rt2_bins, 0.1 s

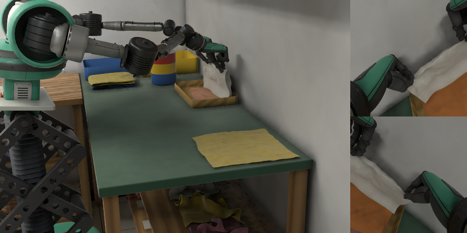R 743 -8 138, 34 -2 -94, 94 1 34, 0, tips 14 41 126, 18 52 126, 6 45 63, -10 43 56, -22 42 51. L 777 171 138, 35 -10 -93, -90 26 -36, 0, tips 14 -37 123, 21 -45 124, 4 -49 125, -13 -47 122, -28 -49 109. Base. Camera -106 -1600 533, 35 88 -31, 92 -38 -4

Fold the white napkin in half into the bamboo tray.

0 125 129 125 129 130 128 253 128 128 128 128 128 128 128 128 128 128 128 128 128 128 128 125 129 124 129 128 128 255 128 128 128 128 128 128 128 128 128 128 128 128 128 128 128 128 128 128
